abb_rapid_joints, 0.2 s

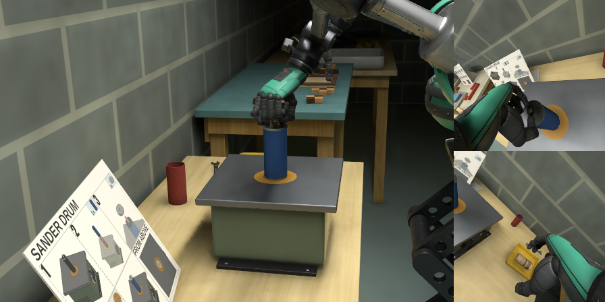R joints -24 77 48 131 79 -77 22, 407 -336 339, -1 -1 -100, 98 18 -1, 76, tips 15 1 125, 24 92 126, 6 92 125, -10 40 66, -22 39 59. L joints 128 12 -116 107 86 -87 129, 453 12 288, 0 -1 -100, -77 -63 0, 12, tips 17 -28 107, 18 -66 108, 6 -43 74, -10 -40 66, -21 -39 60. Torso joints 265. Base. Camera 237 1272 633, 24 -92 -30, -97 -24 -4
T_ROB_R: MoveAbsJ [-23.9,77.5,48.3,130.8,78.9,-76.8,22.1], vmax, fine, tool0;
T_ROB_R: g_MoveTo 75.7;
T_ROB_R: Set_thumb [14.7,1.4,124.6];
T_ROB_R: Set_index [24.0,91.9,125.6];
T_ROB_R: Set_middle [6.1,92.4,125.1];
T_ROB_R: Set_ring [-9.7,40.4,65.6];
T_ROB_R: Set_little [-21.6,38.8,59.2];
T_ROB_L: MoveAbsJ [127.7,12.0,-116.1,107.1,85.9,-86.9,129.1], vmax, fine, tool0;
T_ROB_L: g_MoveTo 11.5;
T_ROB_L: Set_thumb [17.1,-27.8,106.7];
T_ROB_L: Set_index [17.5,-65.6,107.7];
T_ROB_L: Set_middle [6.2,-43.1,73.9];
T_ROB_L: Set_ring [-9.7,-40.3,65.8];
T_ROB_L: Set_little [-21.4,-39.2,59.7];
Set_torso [265.1];
Set_base [0.0,0.0,0.0];

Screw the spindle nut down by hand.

T_ROB_R: MoveAbsJ [-23.9,77.4,48.3,130.8,79.0,-76.8,22.1], vmax, fine, tool0;
T_ROB_R: g_MoveTo 75.8;
T_ROB_R: Set_thumb [14.8,0.8,124.5];
T_ROB_R: Set_index [24.0,92.0,125.6];
T_ROB_R: Set_middle [6.1,92.6,125.1];
T_ROB_R: Set_ring [-9.8,40.6,64.8];
T_ROB_R: Set_little [-21.0,38.8,58.4];
T_ROB_L: MoveAbsJ [124.0,3.7,-115.4,92.6,99.2,-99.6,147.1], vmax, fine, tool0;
T_ROB_L: g_MoveTo 12.0;
T_ROB_L: Set_thumb [17.0,-27.8,106.7];
T_ROB_L: Set_index [17.5,-66.0,107.6];
T_ROB_L: Set_middle [6.2,-43.7,73.5];
T_ROB_L: Set_ring [-9.8,-40.4,65.0];
T_ROB_L: Set_little [-21.0,-39.2,59.3];
